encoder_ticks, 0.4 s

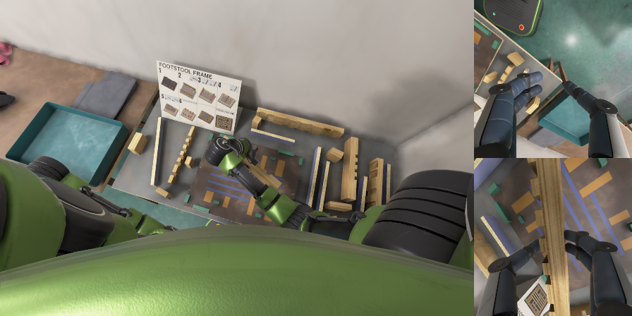R joints -46 1 95 -51 -104 -104, 389 -51 961, -5 -28 -96, -72 68 -16, 31, tips 0 -24 144, 12 23 146, -12 25 146. L joints 58 -13 139 -30 -97 -141, 189 502 1113, 0 0 -100, -32 95 0, 33, tips 0 25 145, 12 -24 147, -12 -24 147. Torso joints 799. Base. Head 0 69. Camera 88 1 1778, 36 0 -93, 0 -100 0
1520,2057,3130,1465,866,868,31,0,-24,144,12,23,146,-12,25,146,2713,1897,3632,1709,948,440,33,0,25,145,12,-24,147,-12,-24,147,799,0,0,2048,2047,2831

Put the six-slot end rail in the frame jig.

1453,2107,2929,1517,882,1058,16,0,-2,136,12,4,139,-12,5,140,2713,1896,3632,1709,948,440,33,0,26,146,12,-24,147,-12,-24,147,799,0,0,2048,2047,2830
